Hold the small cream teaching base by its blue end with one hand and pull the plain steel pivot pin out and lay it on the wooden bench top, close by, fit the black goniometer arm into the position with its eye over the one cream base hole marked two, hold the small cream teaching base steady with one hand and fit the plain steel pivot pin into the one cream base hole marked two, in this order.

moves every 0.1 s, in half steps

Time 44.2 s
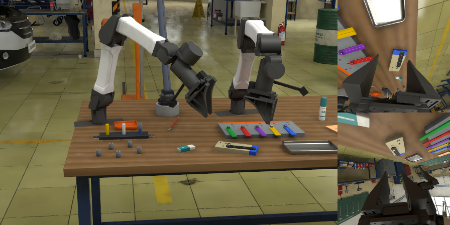C517 R537612623571562467541501591035 L587619621481598492471486405075

done
